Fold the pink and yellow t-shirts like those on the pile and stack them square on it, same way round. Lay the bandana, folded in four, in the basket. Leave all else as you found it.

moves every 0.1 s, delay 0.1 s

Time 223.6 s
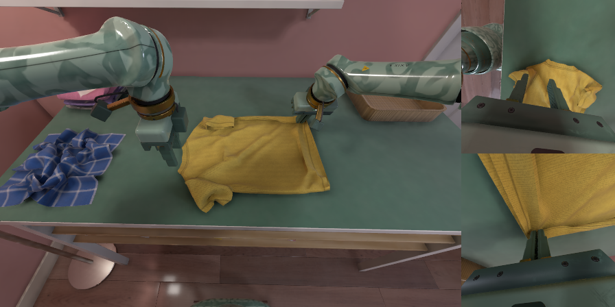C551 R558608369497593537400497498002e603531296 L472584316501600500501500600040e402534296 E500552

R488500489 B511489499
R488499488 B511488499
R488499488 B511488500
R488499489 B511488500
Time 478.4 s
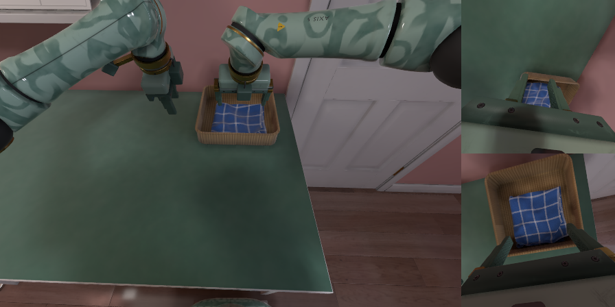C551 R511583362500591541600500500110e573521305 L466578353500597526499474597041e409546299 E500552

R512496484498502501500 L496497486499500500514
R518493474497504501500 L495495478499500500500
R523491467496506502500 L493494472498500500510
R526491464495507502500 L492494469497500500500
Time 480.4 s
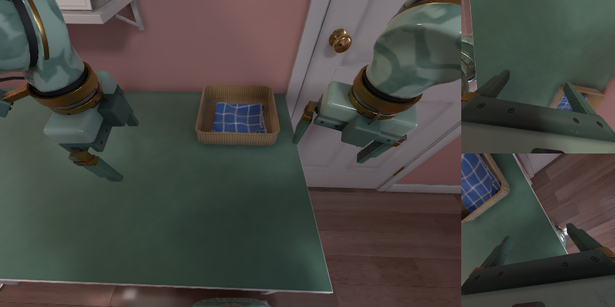C551 R549570308499598518594507467110e619514279 L454569308500599514499486599110e385532282 E500552

hold
E502498
E519488
E549469
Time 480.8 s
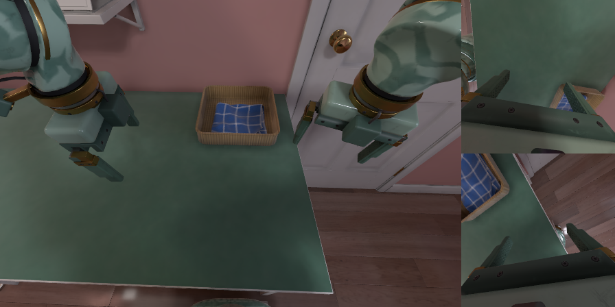C551 R550570308500598518594507466110e620514277 L455569309500599514501486599110e386532284 E501551

E582447
E605432
E610429
E594439
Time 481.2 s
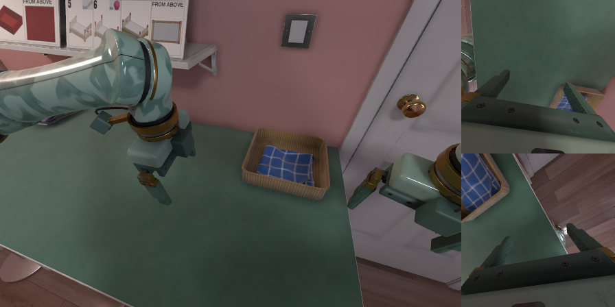C536 R576575281506598517574507433110e628519226 L488574318506599513538486591110e415537321 E523537

E561460
hold
hold
hold
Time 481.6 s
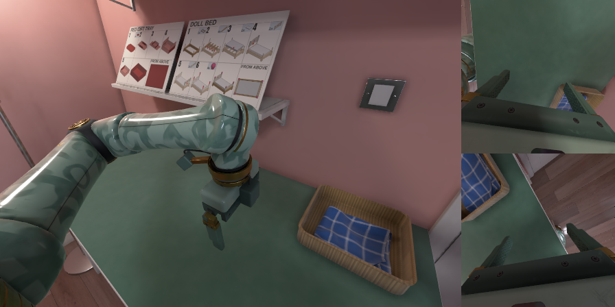C528 R585578263510598515558507419110e625522199 L507577318508599512557486581110e436540336 E535529

hold
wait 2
L499506497
L499513494
L499521491
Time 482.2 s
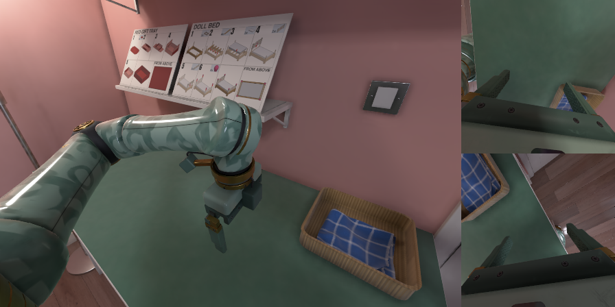C528 R585578263510598515558507419110e625522199 L507579317508599512557486581110e436542336 E535529

L499526489500500501500
L498529488
L499529488
L498529488
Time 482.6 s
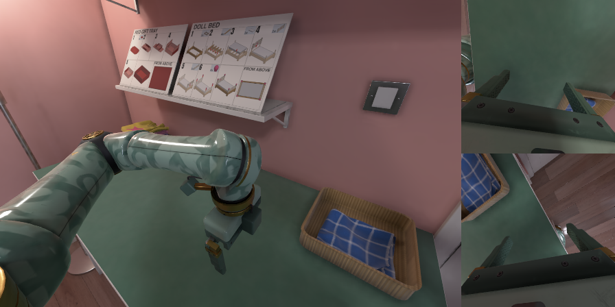C528 R585578263510598515558507419110e625522199 L507592312507599512557486581110e438549337 E535529

L498528488
L499523491500501500500
L499516493
L499508496
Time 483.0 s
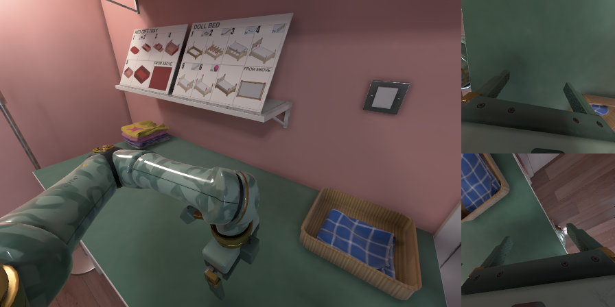C528 R585578263510598515558507419110e625522199 L506603308507599511558486581110e438556336 E535529

hold
hold
hold
hold
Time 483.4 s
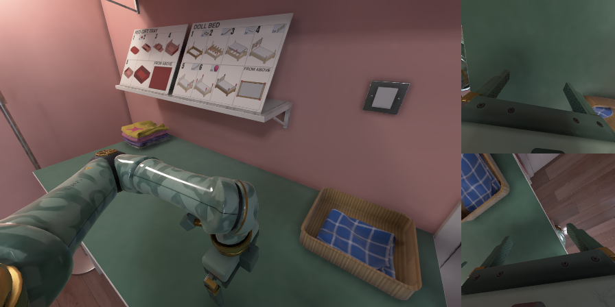C528 R585578263510598515558507419110e625522199 L506603308507599511558486581110e438556336 E535529

hold
hold
hold
hold
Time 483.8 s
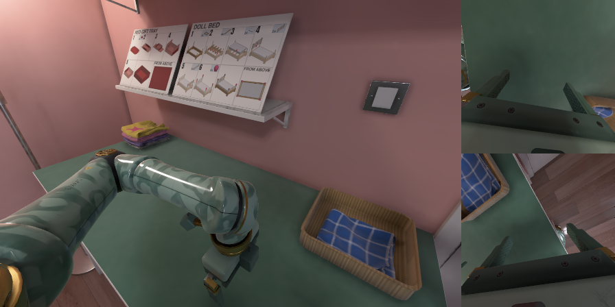C528 R585578263510598515558507419110e625522199 L506603308507599511558486581110e438556336 E535529

hold
hold
hold
hold
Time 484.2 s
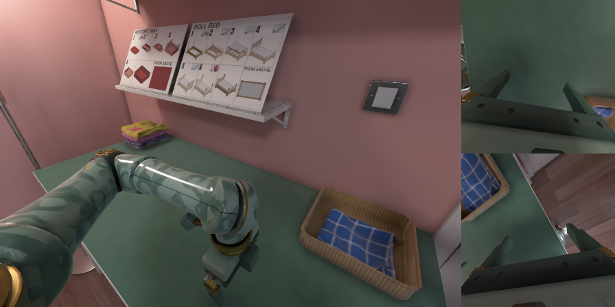C528 R585578263510598515558507419110e625522199 L506603308507599511558486581110e438556336 E535529

done
